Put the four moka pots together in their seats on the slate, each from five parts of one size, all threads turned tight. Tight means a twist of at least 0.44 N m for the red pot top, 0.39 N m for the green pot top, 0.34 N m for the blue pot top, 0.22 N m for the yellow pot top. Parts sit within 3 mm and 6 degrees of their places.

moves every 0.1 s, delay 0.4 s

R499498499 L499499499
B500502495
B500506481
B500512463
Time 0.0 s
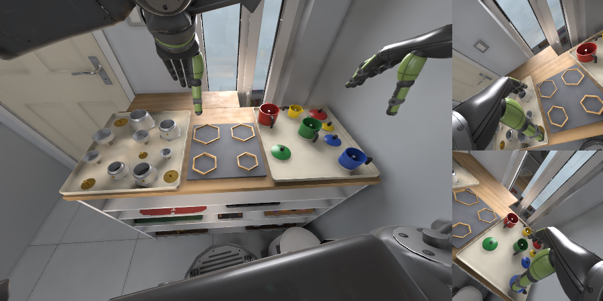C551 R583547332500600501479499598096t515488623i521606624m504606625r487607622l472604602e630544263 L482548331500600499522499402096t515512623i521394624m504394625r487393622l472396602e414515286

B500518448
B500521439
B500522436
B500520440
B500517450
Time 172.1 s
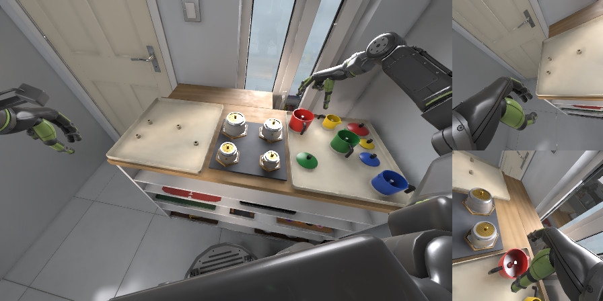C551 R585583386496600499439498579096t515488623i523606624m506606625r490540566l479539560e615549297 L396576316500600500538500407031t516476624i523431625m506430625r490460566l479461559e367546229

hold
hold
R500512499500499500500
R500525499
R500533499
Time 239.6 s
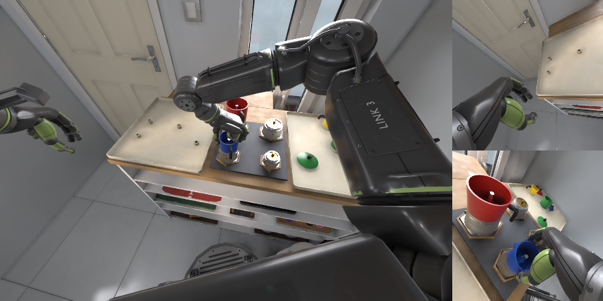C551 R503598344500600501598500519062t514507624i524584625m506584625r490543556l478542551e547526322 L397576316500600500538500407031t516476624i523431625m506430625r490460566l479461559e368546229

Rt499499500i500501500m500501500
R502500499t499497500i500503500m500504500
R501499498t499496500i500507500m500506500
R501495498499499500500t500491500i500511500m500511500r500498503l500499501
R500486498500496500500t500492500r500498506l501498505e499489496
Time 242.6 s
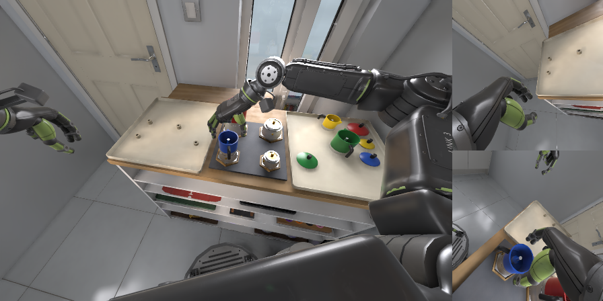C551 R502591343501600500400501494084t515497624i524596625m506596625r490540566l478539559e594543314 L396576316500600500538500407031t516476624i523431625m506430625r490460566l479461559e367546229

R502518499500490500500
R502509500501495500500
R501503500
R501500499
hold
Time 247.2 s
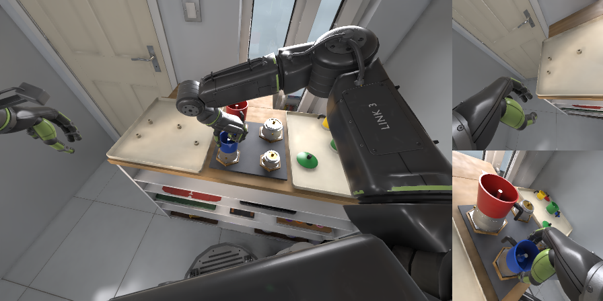C551 R503599343500600500594500534060t509509624i524584625m506583625r490543555l478542551e549528323 L396576316500600500538500407031t516476624i523431625m506430625r490460566l479461559e368546230

hold
Rt513523498i497489499m499490498
R502501501500502500500t505507500i499497500m500497500
Rt500499500i500501500m500501500
R501500500t500497500i501504500m500504500
R501499500t501495500i501506500m500506500
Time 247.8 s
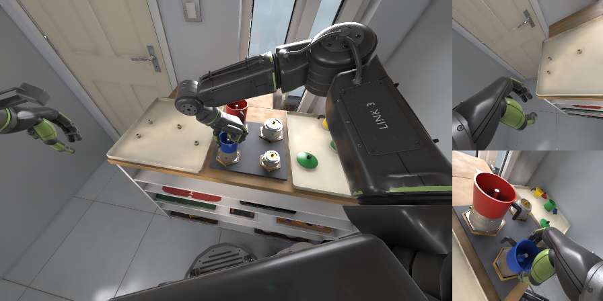C551 R502599343500600500595500530060t509509624i524584625m505583625r490543555l478542551e548527322 L396576316500600500538500407031t516476624i523431625m506430625r490460566l479461559e368546230

R501495499t505483500i500517500m501518500r500499502l500499501
R501485498t507480498i500515500m501517500r500498506l501498505e497487495
R503476498t506489499m501512500r500498505l500498504e498477491
R510476499t503499500r500498507l501499506e506479492
R520481501e514480492
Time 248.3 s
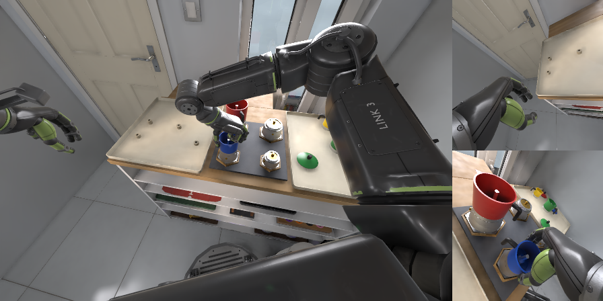C551 R503599344500600501596500529071t508503624i524590625m505589625r490543556l478542551e548527322 L396576316500600500538500407031t516476624i523431625m506430625r490460566l479461559e368546229

R536489504t500502501r500500504l501500504e526481491
R548496505500499500500r500500502l500500502e538488492
R553500505500498500500e545496493
R554502505e546500492
R553502505500499499500e544502490
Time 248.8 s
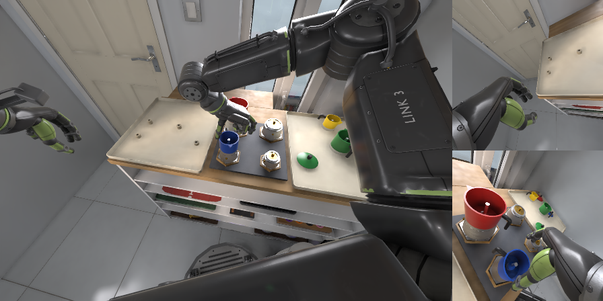C551 R508589344500600501596500528096t515489623i524603625m506604625r490540564l479539558e551518318 L396576316500600500538500407031t516476624i523431625m506430625r490460566l479461559e368546229

R553502505500499499500e546508489
R552502505500499500500
R553503505500499500500
R553503505
R553502506500499500500
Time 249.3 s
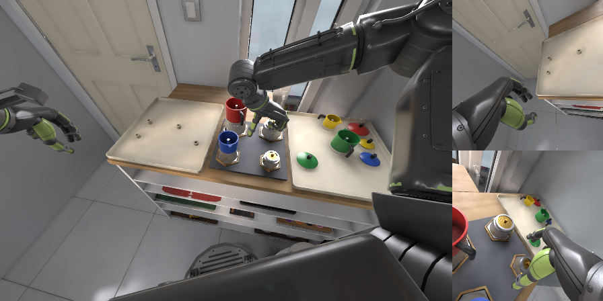C551 R536590347500600500595500531096t515490624i524603625m506604625r490540566l478539559e575515313 L396576316500600500538500407031t516476624i523431625m506430625r490460566l479461559e367546229

R552502505
R553502505500499499500
R553502505501499499500e535527475
R553502506501499500500e533531474
R553503505500499500500e529530473
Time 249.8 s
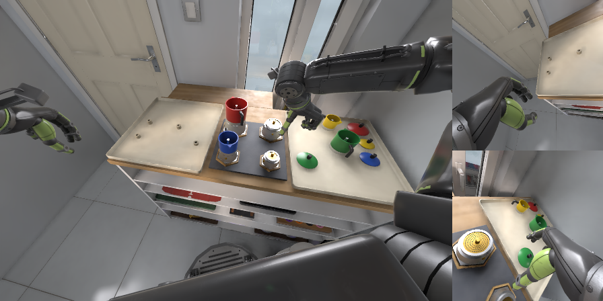C551 R564592351500600500594500533096t515490624i524603625m506604625r490540566l478539559e599521304 L396576316500600500538500407031t516476624i523431625m506430625r490460566l479461559e367546229

R552502505e524527474
R552502505500499500500e519524476
R551503505
R549505505501499499500
R545507504501498499500
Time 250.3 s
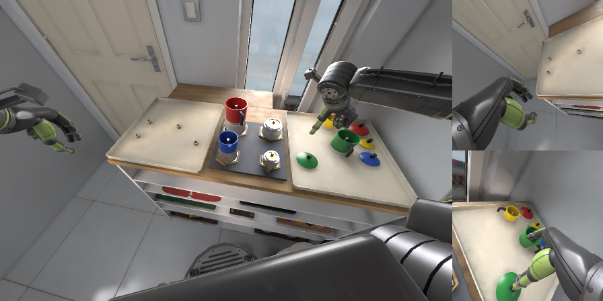C551 R596594355500600500594500535096t515490624i524603625m506604625r490540566l478539559e620538287 L396576316500600500538500407031t516476624i523431625m506430625r490460566l479461559e367546229

R532512502
R518514501
R507511500
R501505500
hold
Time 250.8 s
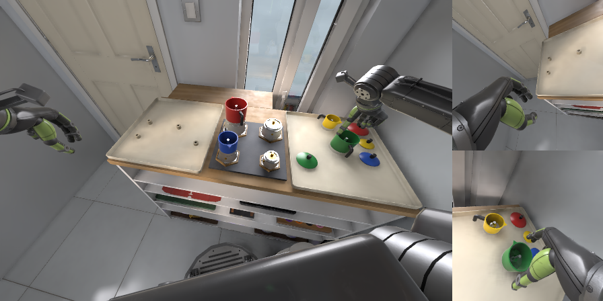C551 R619597358500600500593500537096t515490624i524603625m506604625r490540566l478539559e626545278 L396576316500600500538500407031t516476624i523431625m506430625r490460566l479461559e367546229

R499499499
hold
hold
hold
hold
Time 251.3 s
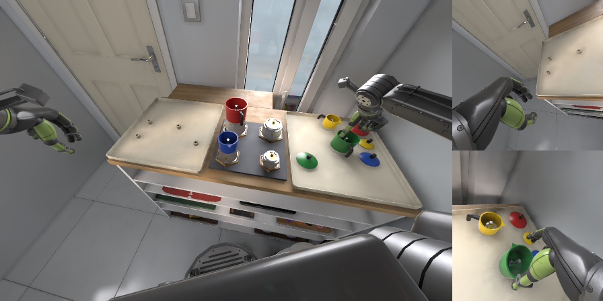C551 R622602358501600500593500537096t515490624i524603625m506604625r490540566l478539559e626547277 L396576316500600500538500407031t516476624i523431625m506430625r490460566l479461559e367546229

R498498499
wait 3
R498509497t500506501i499496500m500495500
R497519496
R498519497t500505500i500496500m500495500
R499512498t500503500i500496500m500495500e501506501
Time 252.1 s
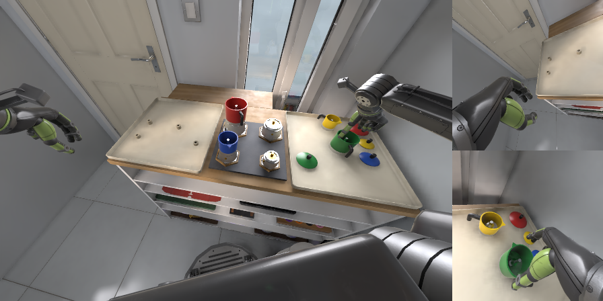C551 R622602358500600500593500537096t515490624i524603625m506604625r490540566l478539559e626547277 L396576316500600500538500407031t516476624i523431625m506430625r490460566l479461559e367546229

R499506499t500503500i500495500m500495500
Rt500504500m500495500
Rt500504500i500496500m500495500
Rt500503500i500496500m500495500
Rt500503500i500496500m500500499
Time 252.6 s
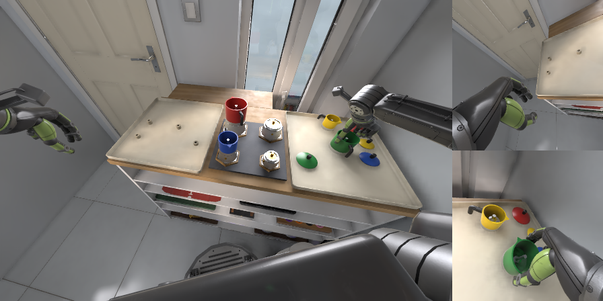C551 R621609357500600500593500537085t515497625i524597626m506598625r490540566l478539559e626548277 L396576316500600500538500407031t516476624i523431625m506430625r490460566l479461559e367546229

Rt500499500i500501500m500500499
Rt500506500i500498500m500497500
Rt500513500i500494500m500493500r500500497l500500497
Rt501518500i500491501m500491500l501500497
R500497499r500500497
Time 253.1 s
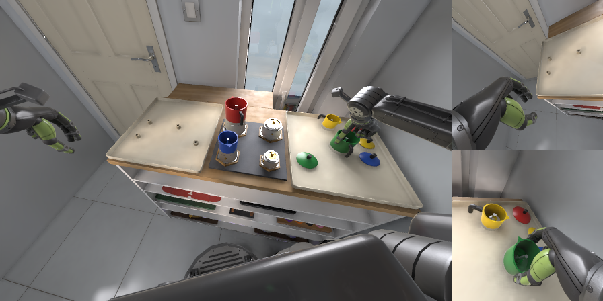C551 R621609357500600500593500537075t515501625i523592625m506592625r490540566l478539559e626549277 L396576316500600500538500407031t516476624i523431625m506430625r490460566l479461559e367546229

R498488499t500518499i499490500m500489499r500500497l501501498
R495478500t500518500l501501498
R486475502500497500500m500490499r500500497l500500498
R476477505500493500500t501519500r500500497l500500498
R470482507500487500500
R467486509500483500500r500501498l500501498
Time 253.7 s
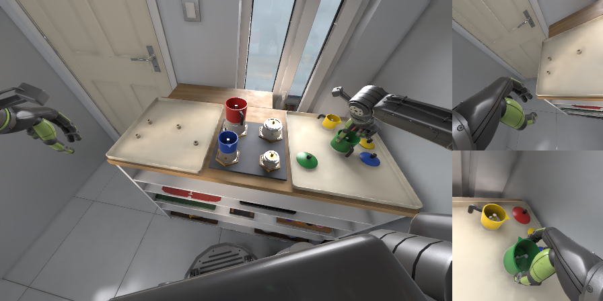C551 R620607357500600500593500537072t515503624i524590626m506591625r490540562l479540556e626548277 L396576316500600500538500407031t516476624i523431625m506430625r490460566l479461559e367546229

R462487510500481500500
R457486511500480500500
R456486511500481500500r499501499l500501499e491488515
R455486511500481500500e489486517
R455485511500481500500
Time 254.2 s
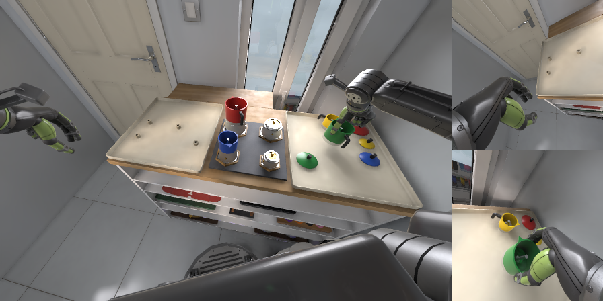C551 R608598361501600500585499553072t515503625i524590625m506590625r490540558l479540553e625546280 L396576316500600500538500407031t516476624i523431625m506430625r490460566l479461559e367546229

R455485511500480501500r500501499l500500499
R455486512500480501500
R456486512500481500500
R457486511500481500500e484488517
R460487510500481500500e484487515
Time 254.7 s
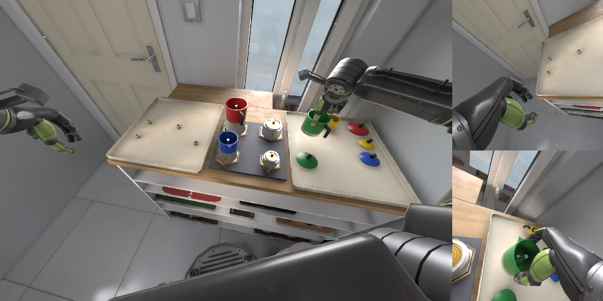C551 R582591368501600500557499582072t515503625i524590625m506590625r490541557l478542551e618540290 L396576316500600500538500407031t516476624i523431625m506430625r490460566l479461559e367546229

R468491508500483500500
R475495506500485501500
R481503504500491501500
R485509503
R491510502
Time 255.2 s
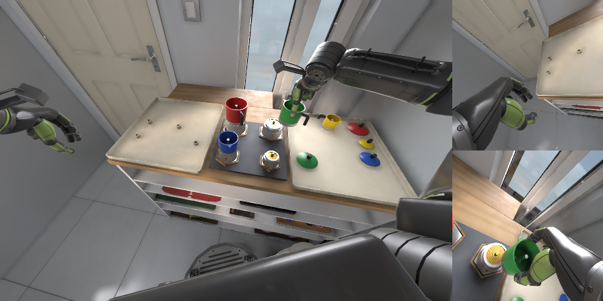C551 R561585373501600500528500596072t515503625i524590625m506590625r490542556l478542551e611534298 L396576316500600500538500407031t516476624i523431625m506430625r490460566l479461559e367546229

R497507500
R501503499
R502501499
hold
R500499499
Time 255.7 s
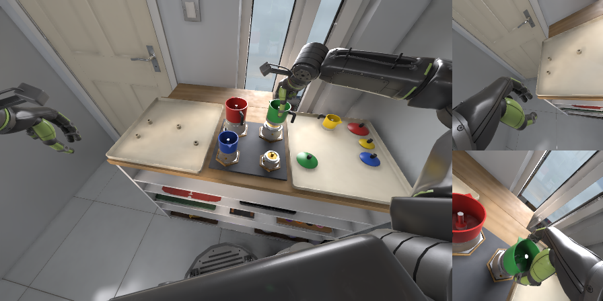C551 R551587376501600500514500599072t515503625i524590625m506590625r490542556l478542551e607534302 L396576316500600500538500407031t516476624i523431625m506430625r490460566l479461559e367546228

hold
hold
R499501498501500499500
R498504497501500497500
R498506497
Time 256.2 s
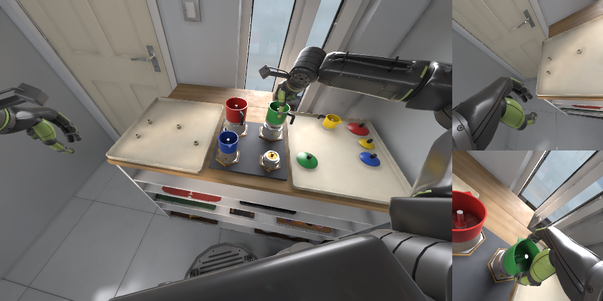C551 R551589376501600500514500599072t515503625i524590625m506590625r490542556l478542551e607535303 L396576316500600500538500407031t516476624i523431625m506430625r490460566l479461559e367546228

R499505499
R501504499
R501502499
R501501499
R500500499
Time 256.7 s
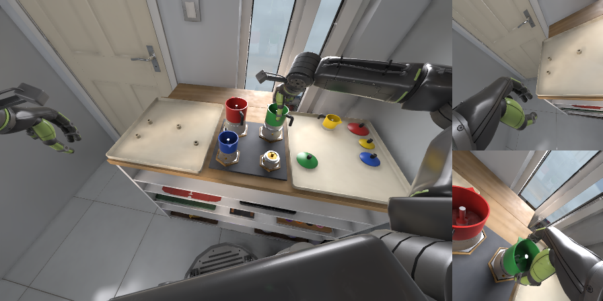C551 R550591376503600500514499599072t515503625i524590625m506590625r490542556l478542551e606535303 L396576316500600500538500407031t516476624i523431625m506430625r490460566l479461559e367546229

hold
hold
R500500499500510500500
R500501499500521500500e486495511
R500501499500530500500
R501501499500536500500e472492519
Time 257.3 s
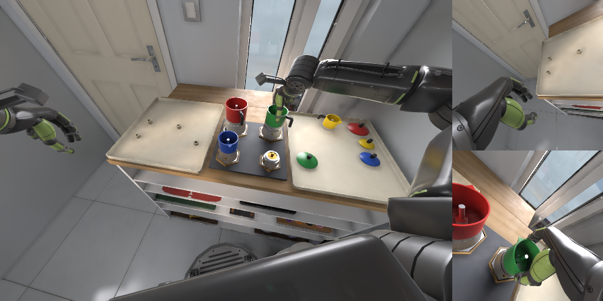C551 R550592376503600501514499599072t515503625i524590625m506590625r490542556l478542551e606536304 L396576316500600500538500407031t516476624i523431625m506430625r490460566l479461559e367546229

R501501499500539499500
R501501499500540499500
R501501499500541500500
R501501499500539500500e468503517
R500501499500533499500t503519500r500501499
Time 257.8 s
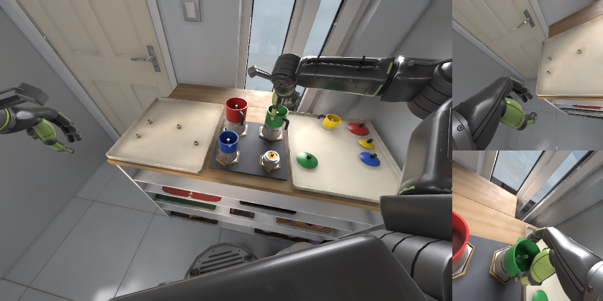C551 R550592376502600499558499581072t514503624i524590625m506590625r490542556l478542551e598533310 L396576316500600500538500407031t516476624i523431625m506430625r490460566l479461559e367546229

R500501498500525499500e477499509
R501501498500514500500
R501501499500505500500
hold
hold
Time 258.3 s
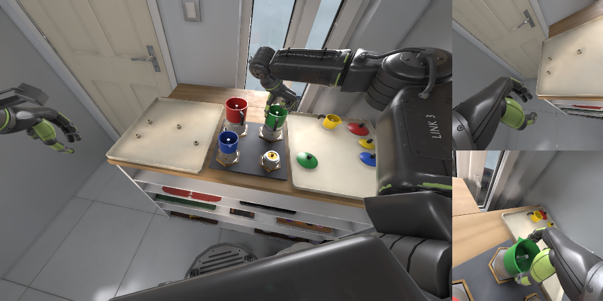C551 R551593376502600498597499523072t514503624i524590625m506590625r490543556l478542551e580533319 L396576316500600500538500407031t516476624i523431625m506430625r490460566l479461559e367546229

Rt502514500i499493500m500493499
R500501499500499500500t501505500i500498500m500498500
Rt500499500i500501500m500501500
Rt500497500i500503500m500503500
R501499500t500495500i500505500m500505500
R501496499500499500500t500490500i499508501m500511500r500498504l500499504
R501487498501496501500t500492500i500506501m500508500r500499503l500499503
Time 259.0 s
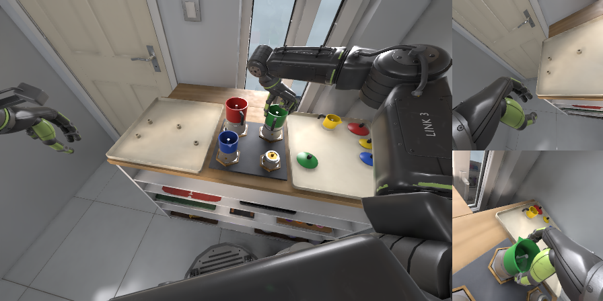C551 R551592376501600498598499519073t515503624i524591625m506591625r490543556l478542551e579533319 L396576316500600500538500407031t516476624i523431625m506430625r490460566l479461559e367546229

R502480497502492501500t500496500i500504500m500504500r500498507l501498506
R502482498502487501500r500499504l500500503
R502490499501482501500l500501503e514493492
R501496499500474500500r500500502l500500502e519494489
R501499499500466500500r500500502e526498486
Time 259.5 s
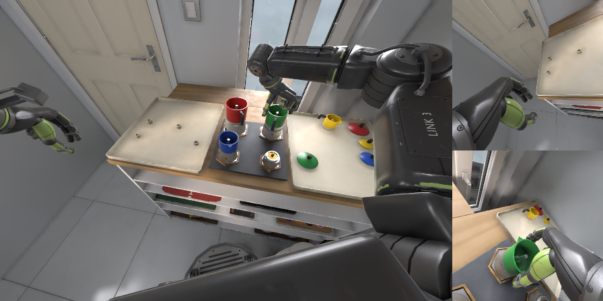C551 R551591376501600498598499522093t515492624i524600626m506601625r490541558l478541553e580532318 L396576316500600500538500407031t516476624i523431625m506430625r490460566l479461559e367546228

R501499500500458501500r500500502
R501499500500452501500r500500502l501500501
R502499499500449501500r500500502l501500501e538509474
R501499499500449501500
R501499499500450500500l500499501
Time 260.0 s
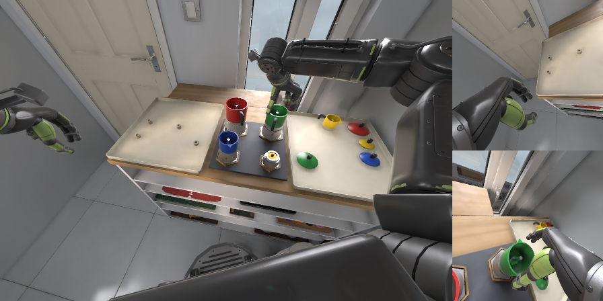C551 R551586376501600500580499560094t515492624i524601626m506602625r490540564l478540558e590529313 L396576316500600500538500407031t516476624i523431625m506430625r490460566l479461559e367546228

R501499499500452500500
R501499500500455501500
R501499500500457501500e508508493
R501499499499458501500
R500498500500458501500
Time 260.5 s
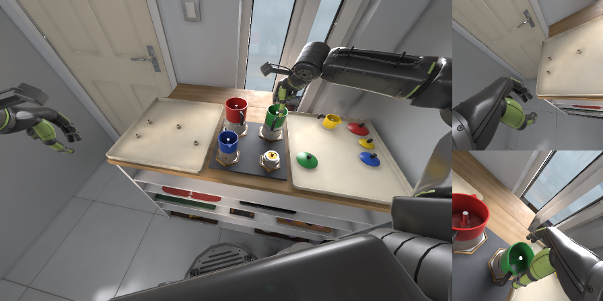C551 R551586376501600500501500600094t515492624i524601626m506602625r490540566l479540559e608534301 L396576316500600500538500407031t516476624i523431625m506430625r490460566l479461559e367546229

R500499500500458501500e492520513
R500500499500459501500
R500501499500462501500
R499508499501470501500
R499518498501479500500
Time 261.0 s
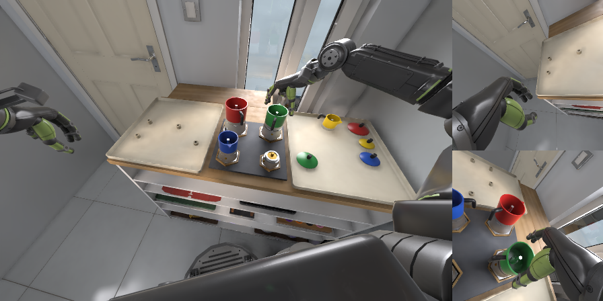C551 R551586376501600500428501570094t515492624i524601626m506601625r490540566l478539560e612540299 L396576316500600500538500407031t516476624i523431625m506430625r490460566l479461559e367546229

R500517498500488500500
R501509499500495500500
R501504499
hold
hold
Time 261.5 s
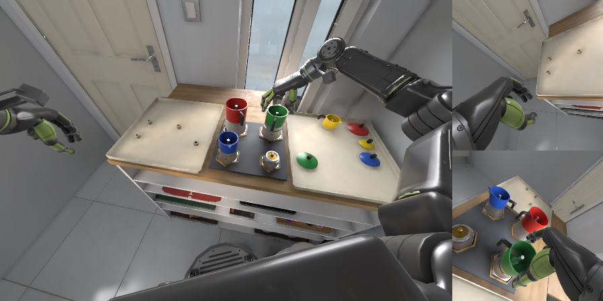C551 R551591376500600500401500517094t515492624i524601626m506601625r490540566l478539560e605547307 L396576316500600500538500407031t516476624i523431625m506430625r490460566l479461559e367546228

hold
hold
hold
R501499499
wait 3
R500498499t500509500i500491500m500490500
R500497499500502500500t500511500i500488500m500487500
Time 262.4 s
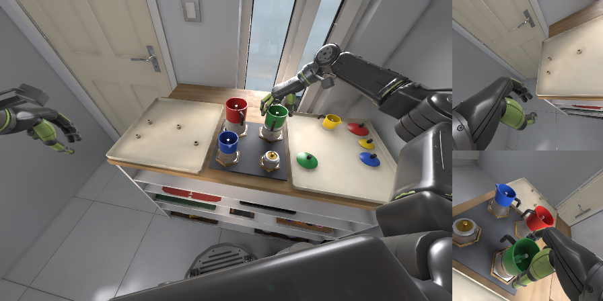C551 R551593376500600500401500513094t515492624i524601626m506601625r490540566l478539560e604549308 L396576316500600500538500407031t516476624i523431625m506430625r490460566l479461559e367546228

Rt500510499i500490499m500488500
R500498499500503500500t500509499i500490499
R500498499500510500500t500502500i499500500m500499500
R500498498500520500500t501510501i499498501m500496500r500500498l501500498
R501499498500531499500t502517501i499495501m500493499r500500497
R501500499500539499500t503518501i499492501m500492500l501500497
R500500499500542499500t503518500i499489500m500489499r500500497e514489483
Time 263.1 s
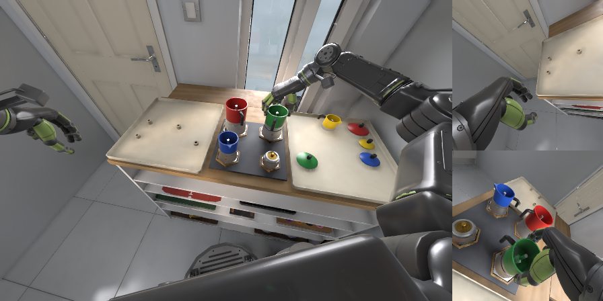C551 R551593376500600500401500515074t515501624i524590625m506590625r490540566l478539560e604549307 L396576316500600500538500407031t516476624i523431625m506430625r490460566l479461559e367546228

R500501499500542500500r500500497l501500497
R500501499500541500500r500500497
R500501499500541500500i499490500r500500497l500500498
R500501499500542499500r500500497l500500498e493499508
R500501499500545499500
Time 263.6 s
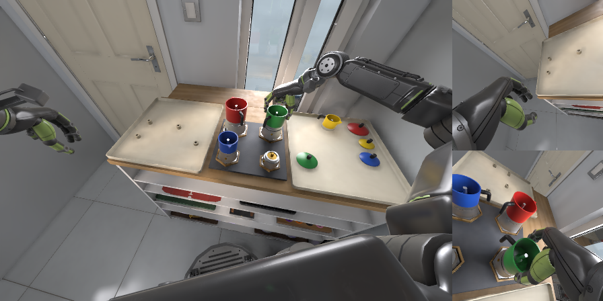C551 R551592376501600500431500572073t515503625i524591625m506591625r490540562l479539556e613544298 L396576316500600500538500407031t516476624i523431625m506430625r490460566l479461559e367546229

R500501499500548500500t502519500i499491500r500501498l500501498
R500501499500550500500
R500501500500551499500
R500501500500551499500r499501499l500501499e461491529
R500501499500551499500
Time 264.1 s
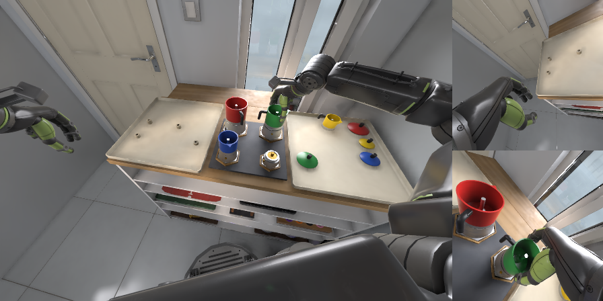C551 R551593376500600500494500600073t515502624i524590625m506590625r491540559l479539553e610543301 L396575316500600500538500407031t516476624i523431625m506430625r490460566l479461559e367546229

R500501499499550499500e460496523
R500502499499549500500t504519500r500501499l500501499e458491520
R500502498499541499500e462485514
R500501498499531499500e469487510
R500501499499518500500
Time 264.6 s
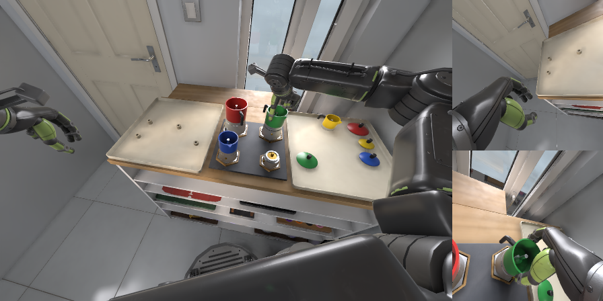C551 R551593376500600501576499565073t514502624i524590625m506589625r490541557l478541552e594540314 L396576316500600500538500407031t516476624i523431625m506430625r490460566l479461559e367546229

R500501499499508500500e491497502
hold
hold
R500501499500499500500t503517500i500493500m500492499r500501500
Rt501507500i500497500m500497500e498497500
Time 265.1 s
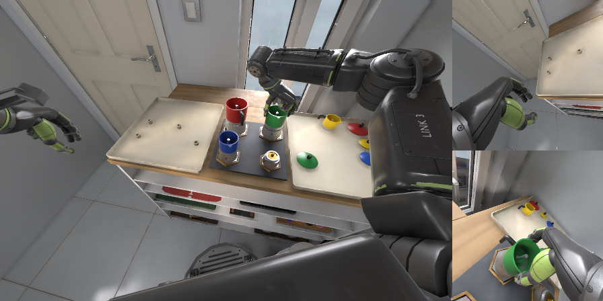C551 R551593376500600501600500507073t514502624i523590625m506589625r490542556l478542551e578535320 L396576316500600500538500407031t516476624i523431625m506430625r490460566l479461559e367546229

R500501499499499500500t500499500i500501500m500501500r500499500
R500500499t500497500i500503500m500503500r500499500e496495500
R500499499t500495500i500505500m500505500e496495500
R500496499t500491500i500508501m500511500r500500503l500499503e498496499
R501486499500496500500t500493500i500506501r500499503e502493497
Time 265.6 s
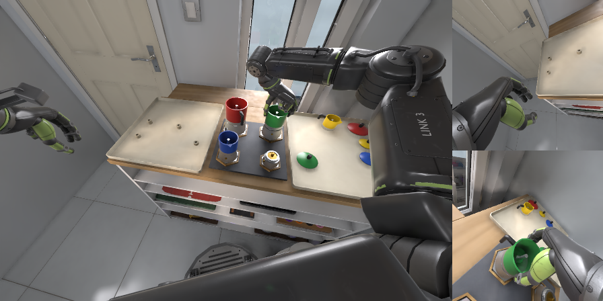C551 R551593376500600501600499506073t515502624i524590625m506590625r490543556l478542551e578533320 L396576316500600500538500407031t516476624i523431625m506430625r490460566l479461559e367546229

R501478499500492500500t500497500i500505500m500506500r500499507l501498506e505489495
R501482499500487500500m500501500l500499503
R501491499500482500500
R502496499499474501500r500500502l500500502
R501498500500466501500r500500502
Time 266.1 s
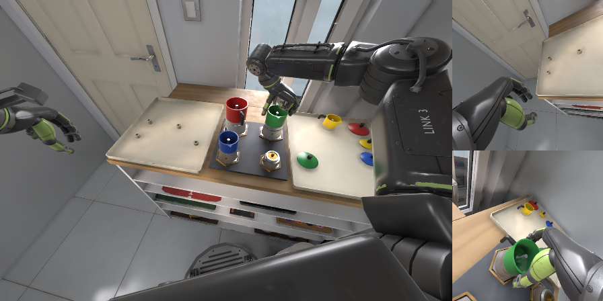C551 R551591376501600500600499508093t514492624i524599626m506600625r490541558l478541553e577530319 L396576316500600500538500407031t516476624i523431625m506430625r490460566l479461559e367546228

R501499499500459500500r500500502
R501499499500454500500l501500502
R501499499500452501500
R501500499500451501500e537510475
R501499500500451501500
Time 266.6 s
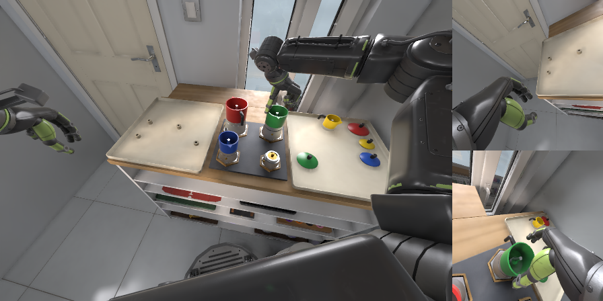C551 R551586376500600500588500548094t515493624i524601626m506602625r490540564l478540557e587527314 L396576316500600500538500407031t516476624i523431625m506430625r490460566l479461559e367546228

R501499499499452501500
R501500499500453500500
R501500500500456501500
R501499500500458501500e507507494
R501498499500459501500
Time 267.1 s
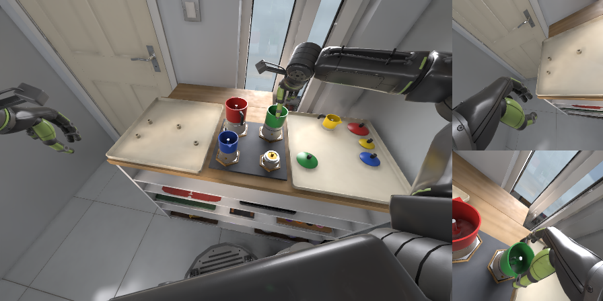C551 R550586376500600500517500598094t515493624i524601626m506602625r490541566l479540559e606532303 L396576316500600500538500407031t516476624i523431625m506430625r490460566l479461559e367546229

R500498499500458501500e496515509
R500499499500456500500e491524515
R501499499500455500500
R501499499500458501500
R499501499500463501500
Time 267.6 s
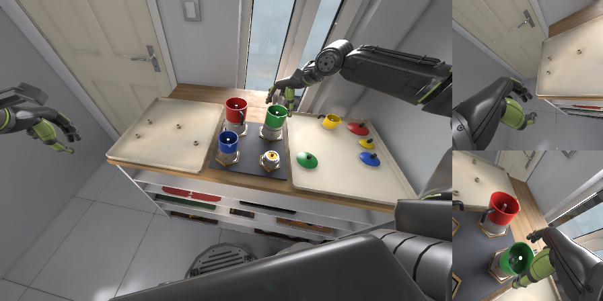C551 R551586376500600500440500580094t515493624i524601626m506602625r490541566l479540559e612538298 L396576316500600500538500407031t516476624i523431625m506430625r490460566l479461559e367546229

R499511498500473500500
R500519498501483500500
R501515499501491500500
R501508499500496500500
hold
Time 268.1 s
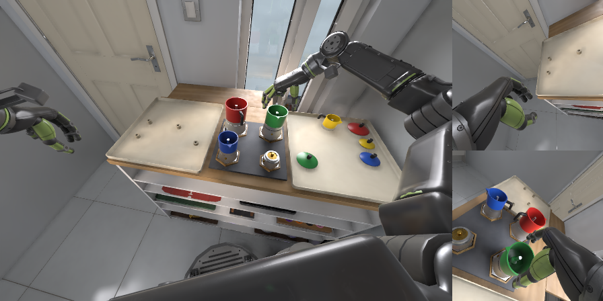C551 R551586376500600500401500516094t515493624i524601625m506602625r490541566l479540559e604546307 L396576316500600500538500407031t516476624i523431625m506430625r490460566l479461559e367546229

hold
Rt500501500i500499500m500499500
R500500499t500512500i500488500m500488500
R500501499500501500500m500488500
R500501499500502500500t500511500i500490500m500488500
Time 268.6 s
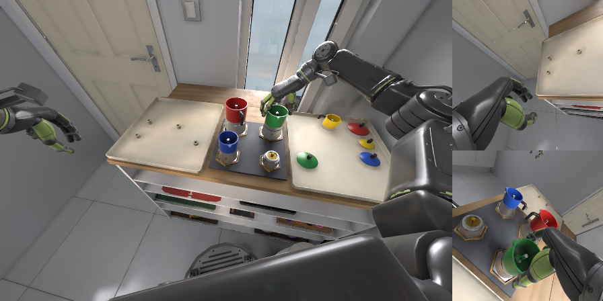C551 R551593376500600500400500499094t515493624i524601625m506602625r490541566l479540559e600549310 L396576316500600500538500407031t516476624i523431625m506430625r490460566l479461559e367546228

R500500498500503500500t501500500i500501500m501500500
R500500498500511500500t501507501i500499500m500498500
R501500499500521500500t502514501i499496501m500495500r500500497l500500497
R501499499501533499500t501518500i499493500m500492499
R501499500501542499500t501516500i499492500m500491499r500500497e522492479
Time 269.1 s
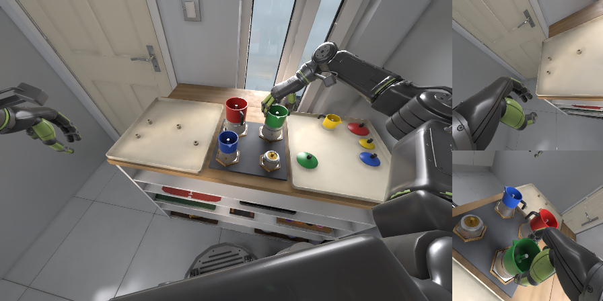C551 R551594376500600500400500501075t514501624i524591626m506591625r490541566l479540559e601549310 L396576316500600500538500407031t516476624i523431625m506430625r490460566l479461559e367546228

R501500500500544500500t501516500i499491500m500490499r500500497l501501498
R500500499500542500500t500516500l501501498
R500500499500541500500r500500497l500501498
R501500500500541500500r500500497l500500498
R501500500500541500500
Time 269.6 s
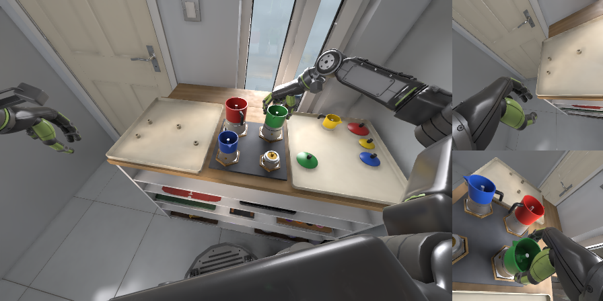C551 R551594376501600500415501552073t515503625i524591625m507591625r490540562l479540556e610548302 L396576316500600500538500407031t516476624i523431625m506430625r490460566l479461559e367546229

R500500500500543499500r500501497l500500498
R500500500500547499500
R501500500501550500500
R501500500501551500500r499501499l500501499e470492526
R501500500500552500500
